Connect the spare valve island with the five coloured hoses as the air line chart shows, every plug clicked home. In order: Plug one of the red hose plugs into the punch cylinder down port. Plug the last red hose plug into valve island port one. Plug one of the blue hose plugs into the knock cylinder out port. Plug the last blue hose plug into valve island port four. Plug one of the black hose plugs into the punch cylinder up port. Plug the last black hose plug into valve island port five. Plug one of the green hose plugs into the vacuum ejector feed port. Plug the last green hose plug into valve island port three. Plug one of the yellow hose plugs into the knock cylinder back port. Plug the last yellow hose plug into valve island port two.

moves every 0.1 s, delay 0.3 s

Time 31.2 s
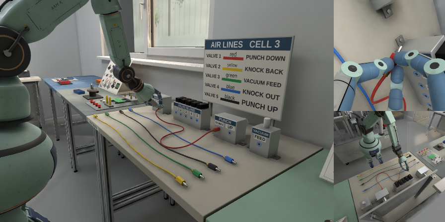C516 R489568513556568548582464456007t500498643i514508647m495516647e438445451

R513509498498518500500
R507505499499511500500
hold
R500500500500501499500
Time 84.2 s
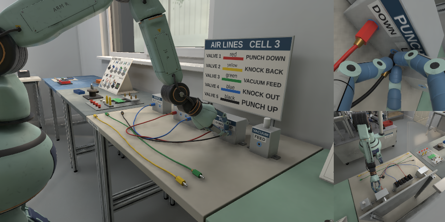C516 R552574444573562529563454438007t500497643i513507646m493515649e471455417

Rt500490498m493504501
Rt500489498m490506501
Rt500488500m493505501
Rt500493503m497497499
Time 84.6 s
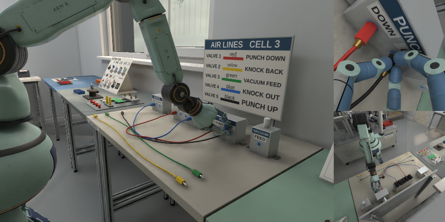C516 R552574444573562529563454438009t500494643i513507646m492514649e471455417

Rt500496504m499494498
Rm499493498
Rt500500502m498495498
hold
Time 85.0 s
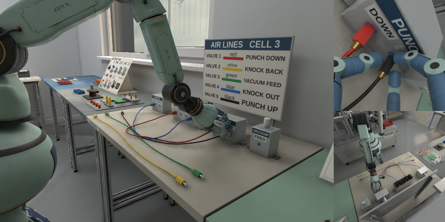C516 R553574444573562529563454438023t500481644i513507646m484517649e471456417

Rm497495498
Rm497495498
Rm498494498
R500500499501499500500
